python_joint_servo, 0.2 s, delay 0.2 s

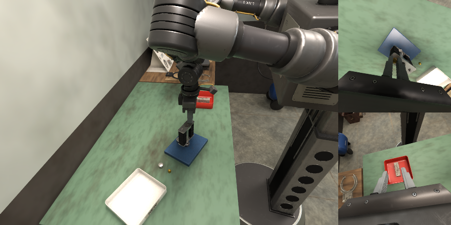R joints 106 -4 -146 69 -70 70 138, 483 -154 181, -64 -8 -77, -12 99 0, 36. L joints 111 24 -123 124 -59 2 -167, 430 188 156, 0 0 -100, -13 99 0, 11. Torso joints 763. Camera 299 743 640, 29 -73 -62, -94 -32 -7
right.servo_j([1.856, -0.074, -2.545, 1.201, -1.225, 1.215, 2.404])
right.gripper.move(0.036)
left.servo_j([1.931, 0.422, -2.152, 2.173, -1.038, 0.041, -2.920])
left.gripper.move(0.011)
torso.move(0.763)

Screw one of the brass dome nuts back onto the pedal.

right.servo_j([1.856, -0.075, -2.545, 1.201, -1.226, 1.215, 2.405])
left.servo_j([1.930, 0.423, -2.152, 2.172, -1.038, 0.041, -2.922])
left.gripper.move(0.026)
